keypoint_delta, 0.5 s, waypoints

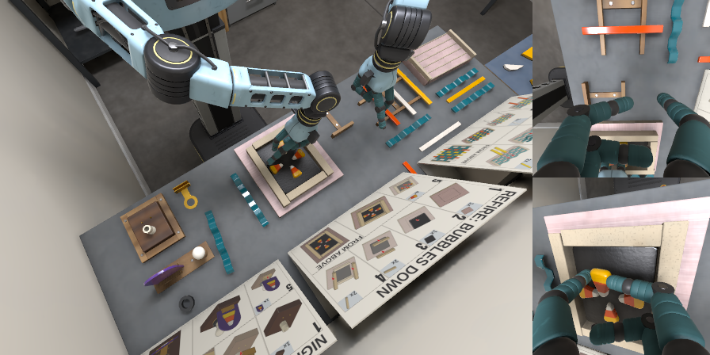R 65 693 322, -23 96 -14, 82 27 51, 18, tips 19 -43 133, 19 -9 116, -19 -21 85, -19 -92 115. L 256 598 419, 0 100 0, 52 0 -85, 31, tips 18 53 131, 19 6 119, -19 21 85, -19 92 115. Base. Camera 739, -1 95 31, 100 1 0

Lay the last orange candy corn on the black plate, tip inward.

R499524500511504508487496492t500503500i500498498m500500501r500500501 L500500500498500504502500496t500499500i500500500m500500500r500499500 B500500500
